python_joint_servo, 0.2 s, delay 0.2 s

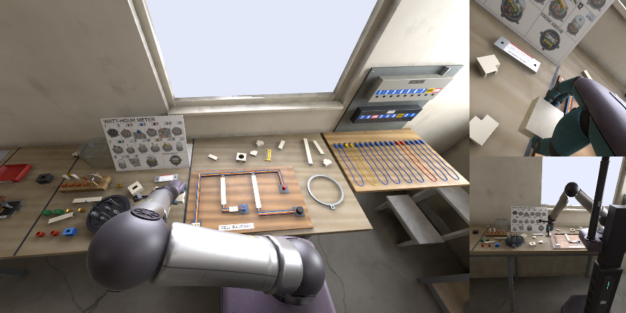R joints -86 55 -35 101 -22 16 89, 400 395 931, 0 0 -100, 100 -1 0, 51, tips 15 14 124, 24 80 125, 6 80 125, -10 41 57, -22 41 52. Torso joints 793. Base. Head -4 51. Camera 17 151 1673, 63 -5 -77, -7 -100 0
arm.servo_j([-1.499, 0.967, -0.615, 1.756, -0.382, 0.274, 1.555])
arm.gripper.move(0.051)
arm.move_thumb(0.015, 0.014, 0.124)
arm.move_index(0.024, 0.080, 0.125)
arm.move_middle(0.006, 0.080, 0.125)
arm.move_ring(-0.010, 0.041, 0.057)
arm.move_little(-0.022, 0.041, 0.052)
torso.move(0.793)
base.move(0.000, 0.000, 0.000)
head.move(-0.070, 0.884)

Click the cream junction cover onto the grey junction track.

arm.servo_j([-1.577, 0.912, -0.744, 2.080, -0.654, -0.346, 1.309])
arm.gripper.move(0.036)
arm.move_thumb(0.016, 0.036, 0.120)
arm.move_index(0.022, 0.069, 0.124)
arm.move_middle(0.006, 0.068, 0.122)
arm.move_ring(-0.011, 0.042, 0.056)
arm.move_little(-0.022, 0.042, 0.051)
